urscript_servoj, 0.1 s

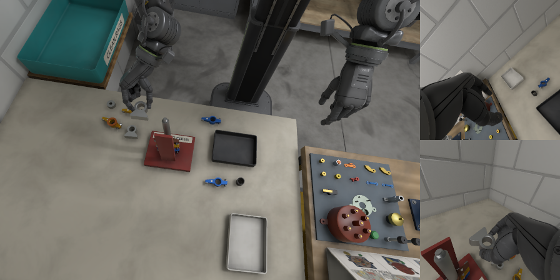R joints 30 75 -51 107 23 -57 126, 533 -431 236, 48 23 -85, 43 -90 0, 15, tips 12 20 104, 12 58 105, 5 38 53, -9 36 47, -18 35 43. L joints 115 15 -120 102 69 -62 96, 543 0 360, 0 0 -100, -100 0 0, 26, tips 12 -13 105, 13 -65 105, 5 -37 62, -9 -34 56, -18 -33 50. Torso joints 860. Base. Camera 823 -266 748, -40 5 -91, -11 99 11
servoj([0.5323, 1.3098, -0.8919, 1.8729, 0.3953, -1.0030, 2.1939]) # right
rq_move(207) # right
set_thumb([0.012, 0.020, 0.104]) # right
set_index([0.012, 0.058, 0.105]) # right
set_middle([0.005, 0.038, 0.053]) # right
set_ring([-0.009, 0.036, 0.047]) # right
set_little([-0.018, 0.035, 0.043]) # right
servoj([2.0037, 0.2683, -2.0878, 1.7851, 1.2042, -1.0760, 1.6708]) # left
rq_move(174) # left
set_thumb([0.012, -0.013, 0.105]) # left
set_index([0.013, -0.065, 0.105]) # left
set_middle([0.005, -0.037, 0.062]) # left
set_ring([-0.009, -0.034, 0.056]) # left
set_little([-0.018, -0.033, 0.050]) # left
set_torso([0.860])
set_base([0.000, 0.000, 0.0000])

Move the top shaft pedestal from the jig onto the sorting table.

servoj([0.3633, 1.2980, -0.9298, 1.8356, 0.1639, -0.8984, 2.4274]) # right
rq_move(255) # right
set_thumb([0.015, 0.039, 0.098]) # right
set_index([0.015, 0.040, 0.099]) # right
set_ring([-0.009, 0.035, 0.047]) # right
set_little([-0.018, 0.035, 0.042]) # right
servoj([2.0029, 0.2688, -2.0883, 1.7838, 1.2040, -1.0752, 1.6697]) # left
set_ring([-0.009, -0.034, 0.055]) # left
set_base([0.000, 0.000, -0.0004])
